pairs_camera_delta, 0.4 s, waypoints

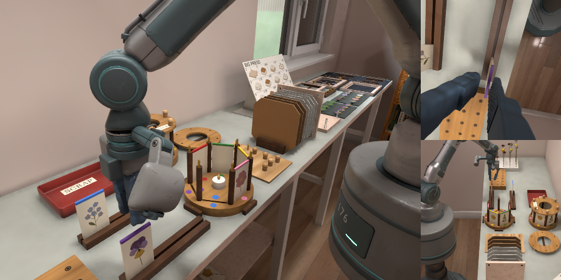R -132 136 502, -2 90 43, 72 31 -62, 18. Base. Camera 496, 2 -90 -43

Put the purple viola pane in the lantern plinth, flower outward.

position x=-3 y=+14 z=-2 rotation rx=-0.2 ry=-4.3 rz=-1.9 | base forward=+0 left=+0 turn_left=+0.0
